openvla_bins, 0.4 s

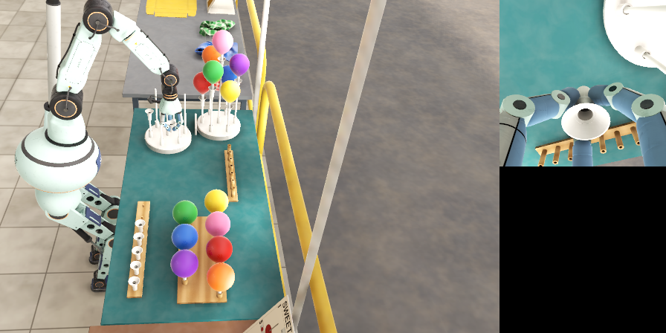R -339 -169 2063, -8 76 64, 71 -41 57, 11, tips 0 -12 146, 13 7 146, -12 6 146. Base. Camera 1435, 8 -76 -65

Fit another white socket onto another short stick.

141 80 171 129 118 120 0 128 128 128 128 128 128 128 128 128 128 128 128
